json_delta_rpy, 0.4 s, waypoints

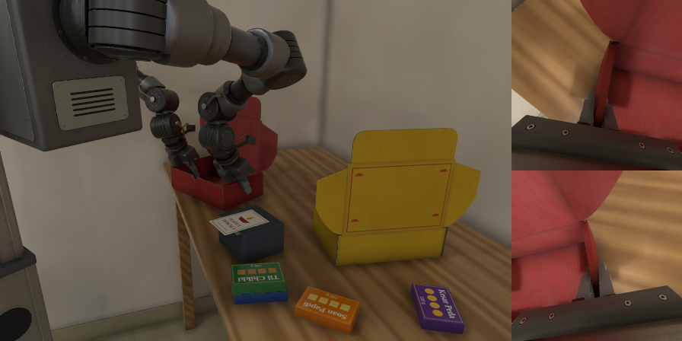R 539 -71 41, 50 -5 -86, -10 -99 0, 9. L 560 174 27, 47 -3 -88, -10 -100 -1, 10. Base. Camera -267 -739 475, 74 58 -34, 62 -79 0

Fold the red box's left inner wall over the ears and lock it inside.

{"right": {"position": {"x": 2.5, "y": 1.8, "z": -1.1}, "rotation": {"roll": -0.1, "pitch": 0.3, "yaw": 0.1}, "grip": 0.00}, "left": {"position": {"x": 3.3, "y": 4.9, "z": -18.4}, "rotation": {"roll": 1.6, "pitch": -1.4, "yaw": 0.0}, "grip": 0.07}}
